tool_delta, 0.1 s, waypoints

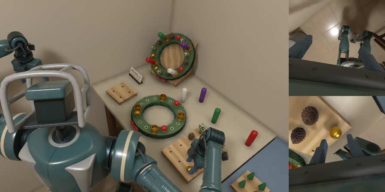R 214 835 459, -25 97 -1, 0 -1 -100, 46. L -488 632 756, 0 100 0, 98 0 -19, 110. Base. Camera 1716, 1 68 73, 100 -2 0

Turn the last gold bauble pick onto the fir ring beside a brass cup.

R508500529500500499500 L500500499 B500500500
